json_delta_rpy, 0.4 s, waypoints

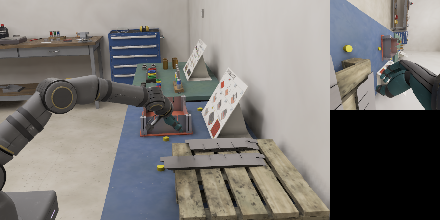R 570 428 976, 63 12 -77, -21 98 -1, 18, tips 13 24 105, 20 54 105, 5 55 106. Base. Camera 490 -741 1444, 3 95 -32, 100 -4 -3

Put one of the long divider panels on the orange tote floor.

{"arm": {"position": {"x": -17.5, "y": 37.2, "z": -13.1}, "rotation": {"roll": -12.2, "pitch": -22.8, "yaw": 10.8}, "thumb": {"thumb_x": 0.0, "thumb_y": 0.6, "thumb_z": 0.0}, "index": {"index_x": 0.0, "index_y": -0.8, "index_z": 0.0}, "middle": {"middle_x": 0.0, "middle_y": 0.2, "middle_z": 0.0}}, "base": {"forward": 0.0, "left": -0.2, "turn_left": 0.0}}
